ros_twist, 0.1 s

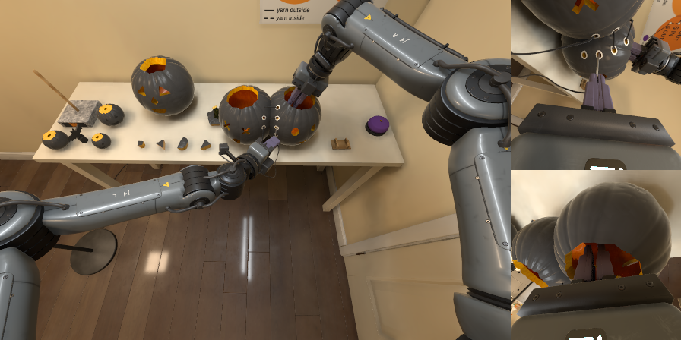R 683 -258 147, 11 34 -93, -44 -82 -35, 10. L 548 -153 139, 61 -73 -31, 8 -34 94, 1. Base. Camera 222 -15 633, 45 -11 -89, -24 -97 0

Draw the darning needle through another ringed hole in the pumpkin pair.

right_twist: {linear: {x: -0.015, y: 0.006, z: -0.014}, angular: {x: 0.00, y: 0.00, z: 0.00}}
right_gripper: {position: 0.010}
left_twist: {linear: {x: 0.053, y: -0.020, z: -0.005}, angular: {x: 0.00, y: 0.00, z: 0.00}}
left_gripper: {position: 0.000}
cmd_vel: {linear: {x: 0.000, y: 0.000}, angular: {z: 0.00}}
